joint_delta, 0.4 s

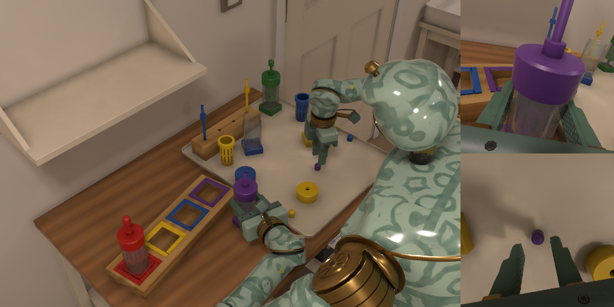R joints 72 61 -68 121 -141 115 146, 429 -279 54, 0 0 -100, -79 61 0, 33. L joints 54 32 -88 124 -14 -78 -74, 481 2 84, 89 -43 -13, -43 -90 1, 54. Torso joints 265. Base. Camera -66 707 1017, 48 -58 -66, -79 -61 -4

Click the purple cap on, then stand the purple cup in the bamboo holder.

R476496497495488474510500 L500500500500500501500490 B500500500
